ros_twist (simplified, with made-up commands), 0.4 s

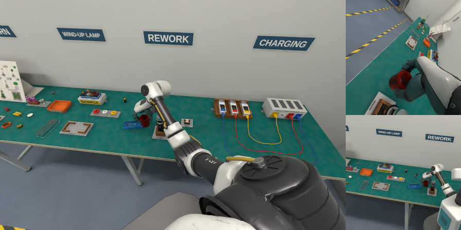R 559 -194 174, -1 0 -100, 59 81 0, 43, tips 15 14 124, 24 73 125, 6 72 125, -10 43 56, -22 42 51. Base. Head -34 47. Camera 58 -48 758, 56 -37 -74, -55 -83 0

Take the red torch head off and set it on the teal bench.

twist: {linear: {x: 0.009, y: 0.060, z: -0.160}, angular: {x: 0.00, y: 0.00, z: -0.73}}
gripper: {position: 0.028}
thumb: {thumb_x: 0.000, thumb_y: 0.000, thumb_z: 0.000}
index: {index_x: 0.000, index_y: 0.000, index_z: 0.000}
middle: {middle_x: 0.000, middle_y: 0.000, middle_z: 0.000}
ring: {ring_x: 0.000, ring_y: 0.000, ring_z: 0.000}
little: {little_x: 0.000, little_y: 0.000, little_z: 0.000}
cmd_vel: {linear: {x: 0.000, y: 0.000}, angular: {z: 0.000}}
head: {pan: 0.00, tilt: 0.00}
